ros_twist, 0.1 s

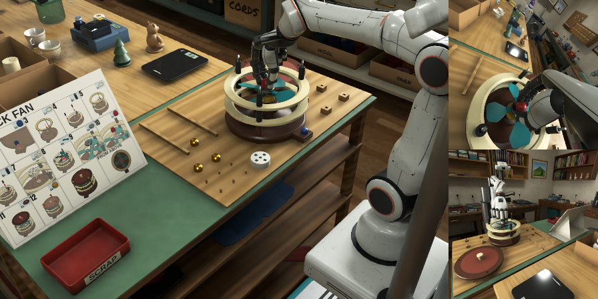R 559 -96 156, -1 -1 -100, 93 -37 -1, 21, tips 22 47 176, 34 89 178, 9 90 177, -14 57 89, -30 56 81. Base. Camera -240 860 883, 56 -54 -62, -71 -70 -3

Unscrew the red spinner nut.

twist: {linear: {x: -0.004, y: -0.003, z: 0.004}, angular: {x: -0.02, y: -0.01, z: 0.99}}
gripper: {position: 0.006}
thumb: {thumb_x: 0.000, thumb_y: 0.000, thumb_z: 0.000}
index: {index_x: 0.000, index_y: 0.000, index_z: 0.000}
middle: {middle_x: 0.000, middle_y: 0.000, middle_z: 0.000}
ring: {ring_x: 0.000, ring_y: 0.009, ring_z: -0.008}
little: {little_x: 0.000, little_y: 0.000, little_z: 0.000}
cmd_vel: {linear: {x: 0.000, y: 0.000}, angular: {z: 0.00}}
